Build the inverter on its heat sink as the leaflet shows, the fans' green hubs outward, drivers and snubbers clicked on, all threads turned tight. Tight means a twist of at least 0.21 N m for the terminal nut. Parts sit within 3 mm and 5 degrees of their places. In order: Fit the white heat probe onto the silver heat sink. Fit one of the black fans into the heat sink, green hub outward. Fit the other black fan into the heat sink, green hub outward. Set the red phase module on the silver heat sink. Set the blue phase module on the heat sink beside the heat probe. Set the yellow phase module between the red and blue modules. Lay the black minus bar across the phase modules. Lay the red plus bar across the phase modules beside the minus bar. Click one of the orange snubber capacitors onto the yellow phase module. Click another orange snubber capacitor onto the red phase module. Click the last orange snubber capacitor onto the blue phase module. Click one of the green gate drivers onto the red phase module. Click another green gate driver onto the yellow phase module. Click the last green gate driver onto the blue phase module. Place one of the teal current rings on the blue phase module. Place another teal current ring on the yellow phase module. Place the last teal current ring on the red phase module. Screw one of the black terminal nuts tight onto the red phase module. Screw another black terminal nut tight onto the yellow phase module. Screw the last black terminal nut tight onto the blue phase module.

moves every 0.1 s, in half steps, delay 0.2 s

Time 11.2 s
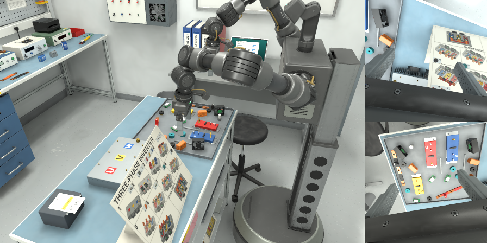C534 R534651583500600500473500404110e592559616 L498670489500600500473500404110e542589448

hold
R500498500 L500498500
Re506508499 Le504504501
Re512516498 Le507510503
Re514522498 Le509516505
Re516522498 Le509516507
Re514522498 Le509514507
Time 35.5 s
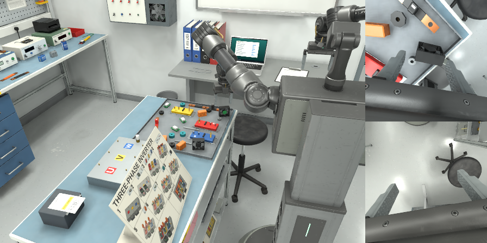C534 R661651579500600500403500526110e694565517 L554714608500600500599500512074e524603571

hold
hold
L500518500
L500538500
L500546500
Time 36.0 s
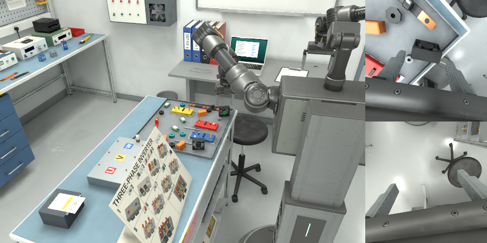C534 R661651579500600500403500526110e694565517 L556714608500600501599500511074e524603572

L500538502500500500481
L500522502
L502510500
hold
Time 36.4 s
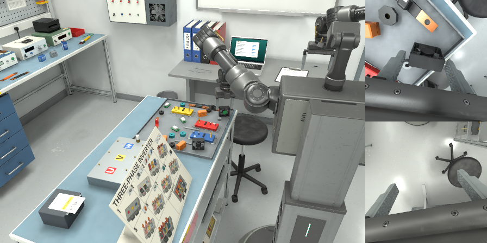C534 R661651579500600500403500526110e694565517 L555722608500600500599500511074e525608575

hold
hold
L500500500500500500494
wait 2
L498478498
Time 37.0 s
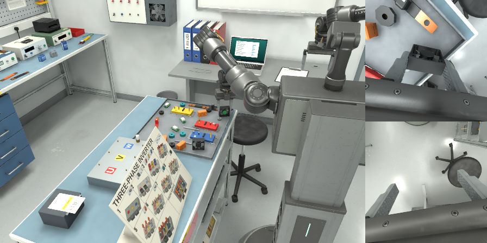C534 R661651579500600500403500526110e694565517 L556724608500600500599500511059e525609576

L493456493
L476444477
L455448458
L432456435
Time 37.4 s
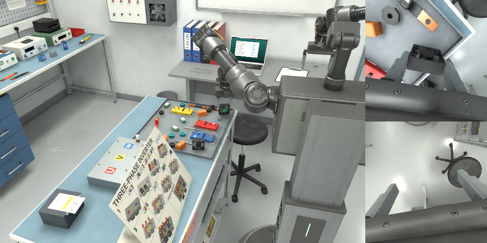C534 R661651579500600499403500526110e694565517 L554717606500600501599500511059e522604572

L414464422
L404470413
L404472411
L408480415
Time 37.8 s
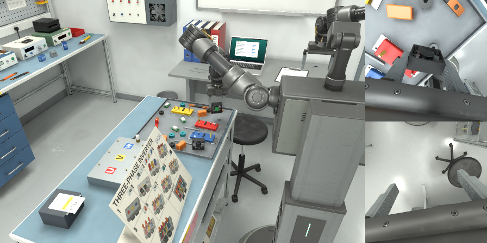C534 R661651579500600500403500526110e694565517 L537709591500600501599499511059e504602552

L411488416
L408494415e457500385
L404496411e479476386
L402494410498490502500
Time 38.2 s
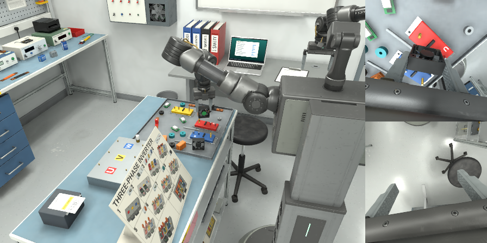C534 R661651579500600500403500526110e694565517 L521706576501600501599499511059e492606534

L401494408498478500500
L401496408500464500500
L399496408500452502500
L399496408498444502500
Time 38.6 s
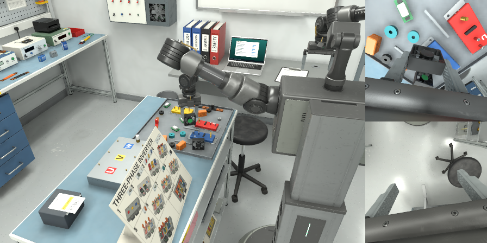C534 R661651579500600500403500526110e694565517 L502705558501600500598499521059e489601511

L402496410498440500500
L402496410500436500500
L402494410500436502500
L402496410498438502500
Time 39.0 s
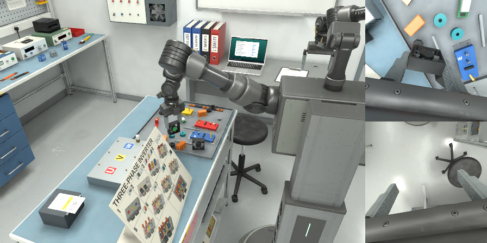C534 R661651579500600500403500526110e694565517 L481705539501600500582499557059e492597492

L404498409498440500500
L408508415498446500500
L418518423500456502500
L434526439500468502500
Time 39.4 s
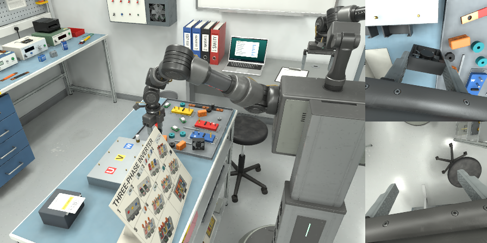C534 R661651578500600500403500526110e694565517 L461704520501600500549499587059e494597481

L453526458498480502500
L477518479498490500500
L491506493
hold
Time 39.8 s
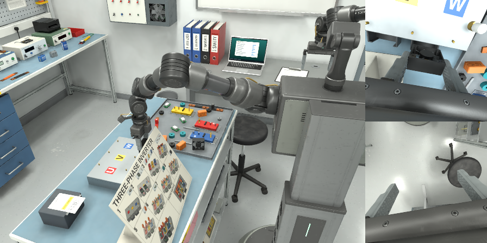C534 R661651578500600500403500526110e694565517 L449710509500600500530500595059e492603477

hold
hold
hold
hold
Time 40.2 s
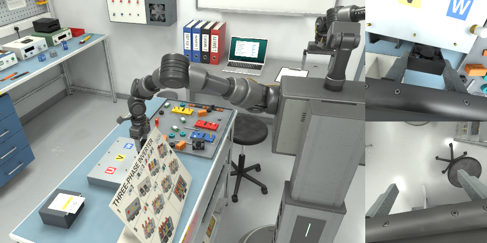C534 R661651578500600500403500526110e694565517 L448710508500600500530500595059e491604477

L502500502
hold
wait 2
L502506500488500504500
L502514502479500507500
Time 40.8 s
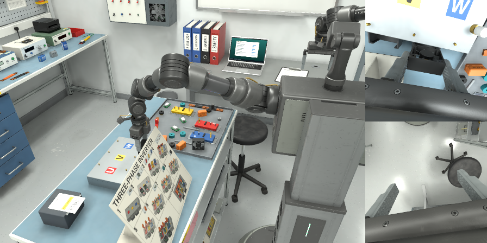C534 R661651579500600500403500526110e694565517 L449710509500600500530500595059e491604477

L503522504479500507500
L501522506486500504500
L501518506
L503510506
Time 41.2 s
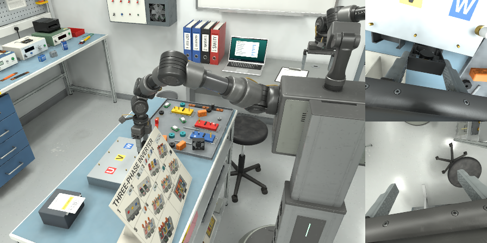C534 R661651579500600500403500526110e694565517 L449712509496599490530511595059e489604484

L502508502506500499500
L502510498514500496500
L499514494519500495500
L499518492519500495500
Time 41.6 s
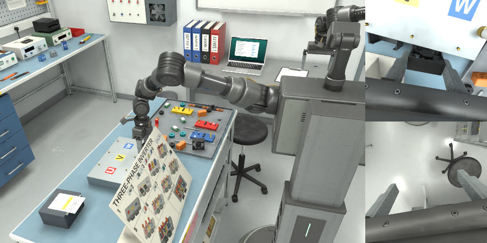C534 R661651578500600500403500526110e694565517 L449715510496599488530513595059e488606486

L499524494514500496500
L500526498
L500526500
L500522500e492520499
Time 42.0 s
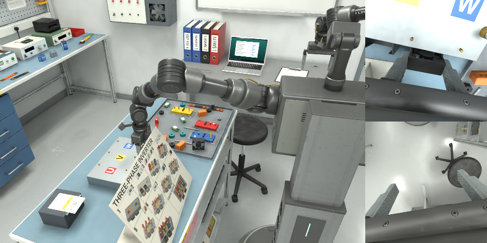C534 R661651578500600500403500526110e694565517 L449720509500600501530499596059e488610478

L500514500
hold
hold
hold
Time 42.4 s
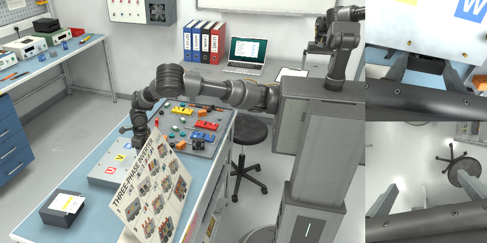C534 R661651579500600500403500526110e694565517 L449724509500600500530500596059e487613478

L500502500500500500512
L500500498
hold
hold
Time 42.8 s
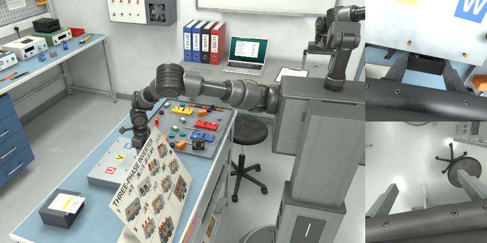C534 R661651579500600500403500526110e694565517 L449724509499600501530500595068e487613478

hold
L502498502
hold
hold
hold
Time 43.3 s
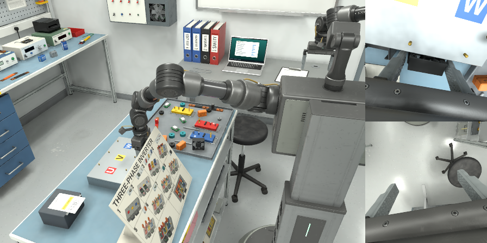C534 R661651579500600500403500526110e694565517 L449724509499600501530500596071e487613478

L500476500
L503454504500498500500
L509442519498492500500
L518446542500486500503
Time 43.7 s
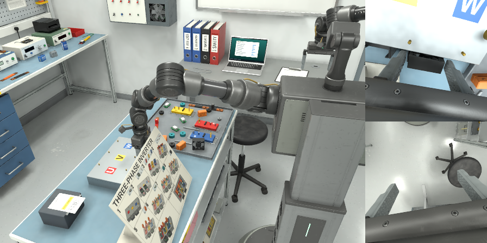C534 R660651579500600500403500526110e693565517 L449719509499600501529500596071e488610477

L534458576500472498500
L548472602500458498500
L560482616500444500500
L570486617500434500500
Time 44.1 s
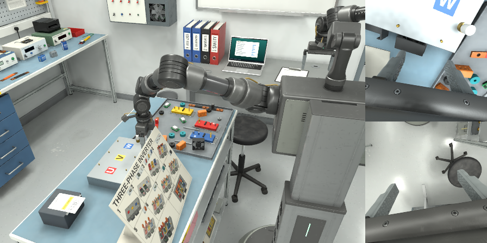C534 R661651578500600500403500526110e693565517 L454711520500600500515500599074e489605480

L579488612500426500500
L588492604500420500500e478534556
L597496597500416500500
L604500590502416498500
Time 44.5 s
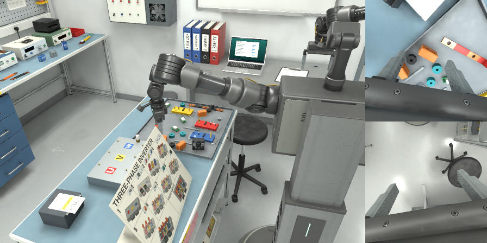C534 R661651579500600500403500526110e693565517 L471708546499600500461500592074e485609493

L611506581500416498500e484536571
L616510574500418500500e493526586
L623514565500424500500e504510596
L625518554500430500500e506512594
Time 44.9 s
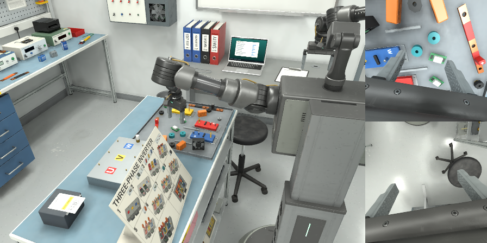C534 R661651578500600500403500526110e693565517 L490708561499600500421500561074e482615503

L622520543500440498500e510526596
L612522534502452498500e505554586
L590518523502464498500e507554572
L567514514502476498500e510528553
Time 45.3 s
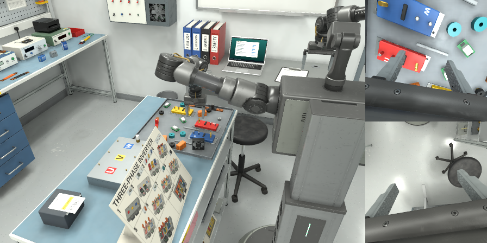C534 R661651579500600500403500526110e693565517 L514712572499600499402499519074e483619523

L536506509500488498500e511506533
hold
L504498501
hold
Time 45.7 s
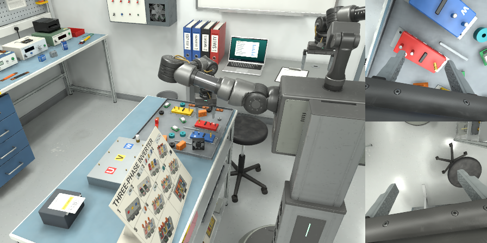C534 R661651579500600500403500526110e693565517 L526714574500600499400500504074e485626535

hold
B497500500
B487500500
B473500500
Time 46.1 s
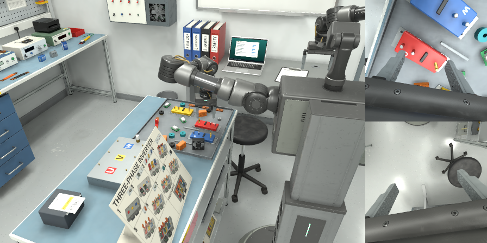C534 R661651579500600500403500526110e693565517 L526714574500600499400500504074e485626535

B459500498
B448500498
B442500498
B440500498
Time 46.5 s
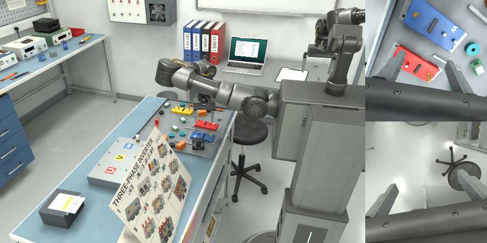C534 R656651564500600499403500526110e689565502 L522715559500600499400500504074e481626519

B442500498
B449500499
B461500500
B477500500
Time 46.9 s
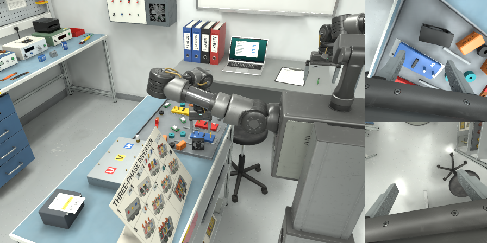C534 R651651542500600500403500526110e685565484 L516714538500600499400500504074e476626502

B490500500
hold
hold
hold
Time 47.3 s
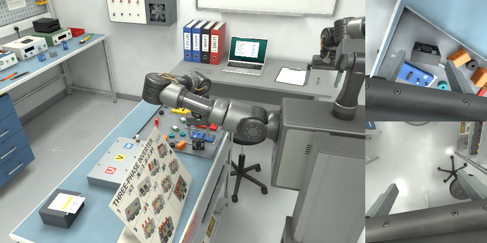C534 R649650534500600500403500526110e682565473 L515714530500600500400500505074e473626491

hold
hold
hold
hold
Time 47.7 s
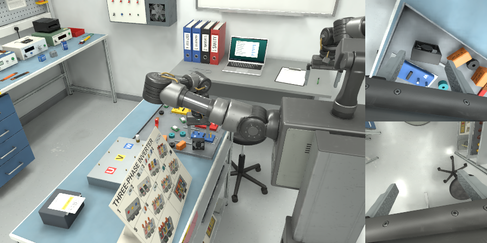C534 R649650534500600500403500526110e682565473 L514714530500600500400500505074e473626491

hold
hold
L500518500e503498508
L501536504e506494515
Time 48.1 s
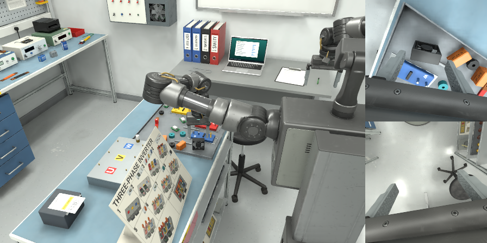C534 R649651535500600500403500526110e682565473 L514714530500600499400500504074e473626491

L501544506
L501538504500500500480
L502526502
hold
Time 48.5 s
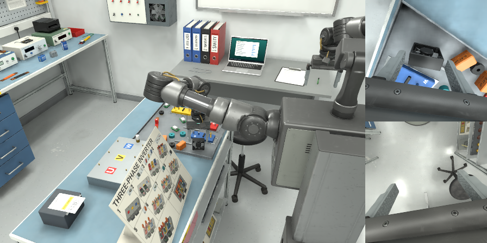C534 R649651535500600500403500526110e682565473 L514721531500600499400500504074e474626493

hold
hold
L500500500
L500500500500500500494
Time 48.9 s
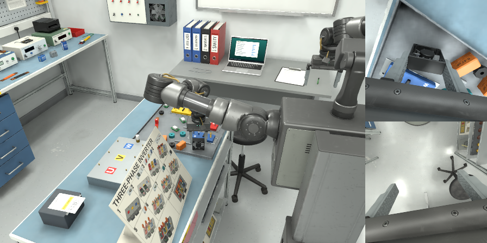C534 R649651534500600500403500526110e682565473 L514724531500600499400500504059e474628494

hold
hold
hold
L498478500e505470495
L494456501500502500500e510440488
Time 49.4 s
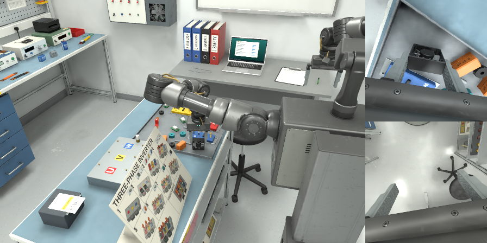C534 R649651535500600500403500526110e682565473 L514724531500600499400500504059e474628494

L477434506500508500500e510430474
L459428510500514500500
L426438517500524500500
L399456517500536500500
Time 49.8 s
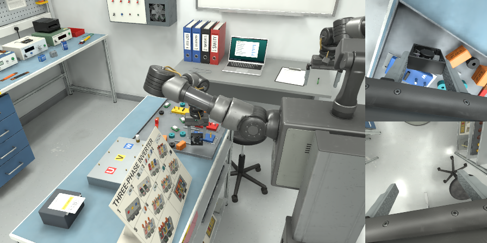C534 R649651535500600500403500526110e682565473 L511714532500600499400500508059e476619492

L381466514500548500500
L376468506500558502500
L380470494500568502500e512456470
L384468481500574502500
